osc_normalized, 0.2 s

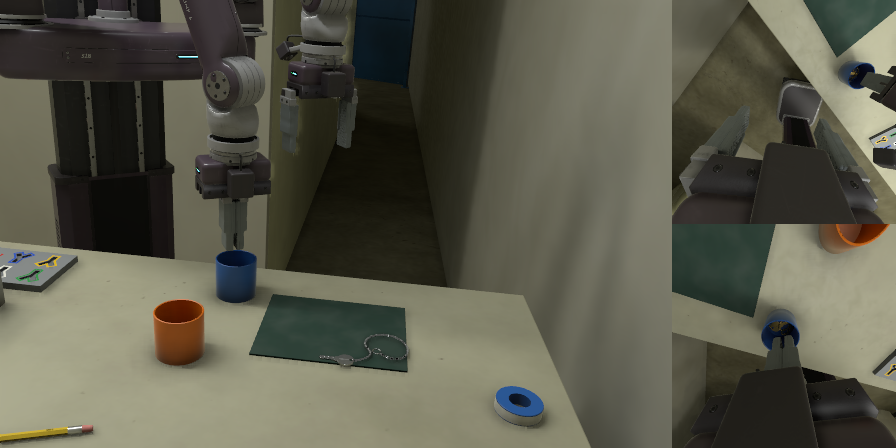R 424 31 90, -1 0 -100, -14 -99 0, 4. L 360 205 207, 0 0 -100, 0 -100 0, 94. Camera 1150 -294 431, -77 53 -36, 55 83 7

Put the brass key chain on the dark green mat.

[0.003, 0.021, -0.021, -0.001, -0.006, 0.000, 0.85, 0.000, 0.000, 0.000, 0.000, 0.000, 0.000, -1.00]
